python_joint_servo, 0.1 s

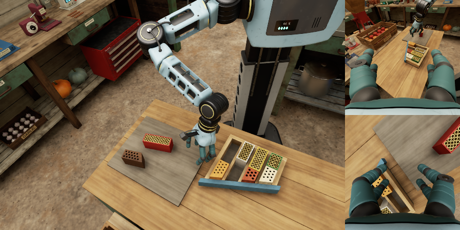R joints 71 72 -94 114 -121 78 24, 428 -359 127, 12 -25 -96, -90 -43 0, 61, tips 19 -39 131, 19 38 131, -19 40 131, -19 -39 131. L joints 34 37 -16 92 107 -82 24, 516 132 341, 8 -93 -36, -99 -4 -12, 112, tips 19 66 131, 19 -66 131, -19 -66 131, -19 66 131. Torso joints 771. Base. Camera 831 -352 824, -64 -11 -76, -3 99 -13
right.servo_j([1.235, 1.249, -1.645, 1.990, -2.114, 1.362, 0.416])
right.gripper.move(0.061)
right.move_thumb(0.019, -0.039, 0.131)
right.move_index(0.019, 0.038, 0.131)
right.move_middle(-0.019, 0.040, 0.131)
right.move_ring(-0.019, -0.039, 0.131)
left.servo_j([0.595, 0.650, -0.282, 1.611, 1.866, -1.424, 0.414])
left.gripper.move(0.112)
left.move_thumb(0.019, 0.066, 0.131)
left.move_index(0.019, -0.066, 0.131)
left.move_middle(-0.019, -0.066, 0.131)
left.move_ring(-0.019, 0.066, 0.131)
torso.move(0.771)
base.move(0.000, 0.000, 0.000)

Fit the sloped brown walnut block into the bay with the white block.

right.servo_j([1.218, 1.370, -1.610, 1.878, -1.989, 1.285, 0.338])
right.move_index(0.019, 0.039, 0.131)
right.move_middle(-0.019, 0.039, 0.132)
right.move_ring(-0.019, -0.040, 0.131)
